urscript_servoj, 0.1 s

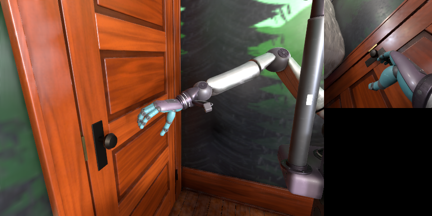R joints -70 42 56 83 15 5 -64, -199 647 910, -29 47 -83, -68 51 52, 81, tips 15 -1 124, 21 95 125, 4 95 125, -13 95 122, -27 97 106. Torso joints 461. Camera -738 365 1158, 88 39 -27, 40 -92 -3
servoj([-1.2135, 0.7374, 0.9697, 1.4561, 0.2625, 0.0908, -1.1156])
rq_move(40)
set_thumb([0.015, -0.001, 0.124])
set_index([0.021, 0.095, 0.125])
set_middle([0.004, 0.095, 0.125])
set_ring([-0.013, 0.095, 0.122])
set_little([-0.027, 0.097, 0.106])
set_torso([0.461])

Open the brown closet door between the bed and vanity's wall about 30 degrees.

servoj([-1.3333, 0.8130, 0.9639, 1.2347, 0.1101, 0.3044, -1.3541])
set_thumb([0.015, -0.002, 0.124])
set_middle([0.004, 0.095, 0.124])
